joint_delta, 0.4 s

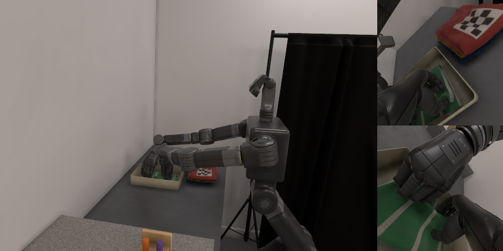R joints 66 21 -60 39 98 -69 -91, 621 -164 32, 19 3 -98, -2 100 3, 47, tips 15 16 124, 21 78 125, 4 78 125, -13 78 122, -27 80 109. L joints 77 -5 -94 48 102 -56 -47, 500 -135 37, 1 13 -99, 5 99 13, 27, tips 15 -26 124, 21 -67 125, 4 -68 125, -13 -68 122, -28 -70 109. Torso joints 315. Base. Camera 178 1270 760, 15 -96 -26, -98 -17 6

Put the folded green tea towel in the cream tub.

R497498503501501503502499t500500500i500500499m500500500r500500499l500500500 L501498498497499496501500t500501500i500500500r500500500l500500500 B500500500
